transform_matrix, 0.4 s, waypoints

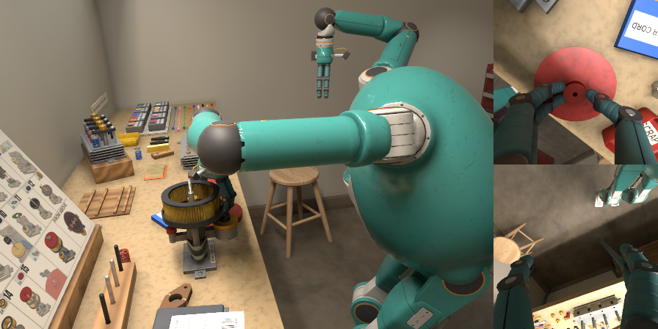R 248 -401 1081, 0 0 -100, 0 100 0, 126, tips 0 -75 146, 12 74 147, -12 74 147. L 483 138 882, -1 0 -100, 93 -37 -1, 30, tips 0 24 145, 12 -23 146, -12 -23 147. Base. Camera 125 1020 1374, 27 -89 -37, -96 -26 -6
right matrix: -1.000 0.001 0.000 0.248 0.001 1.000 -0.003 -0.401 0.000 -0.003 -1.000 1.081; gripper: 0.126; thumb: 0.000 -0.075 0.146; index: 0.012 0.074 0.147; middle: -0.012 0.074 0.147
left matrix: 0.369 0.930 -0.007 0.483 0.930 -0.369 -0.004 0.138 -0.006 -0.005 -1.000 0.882; gripper: 0.030; thumb: 0.000 0.024 0.145; index: 0.012 -0.023 0.146; middle: -0.012 -0.023 0.147
base: 0.000 0.000 0.000

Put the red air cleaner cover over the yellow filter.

right matrix: -1.000 0.001 0.000 0.247 0.001 1.000 -0.003 -0.401 0.000 -0.003 -1.000 1.082
left matrix: 0.368 0.930 -0.007 0.483 0.930 -0.368 -0.004 0.138 -0.006 -0.005 -1.000 0.882; gripper: 0.011; thumb: 0.000 0.008 0.141; index: 0.012 -0.013 0.144; middle: -0.012 -0.011 0.144
base: 0.000 0.000 -0.001
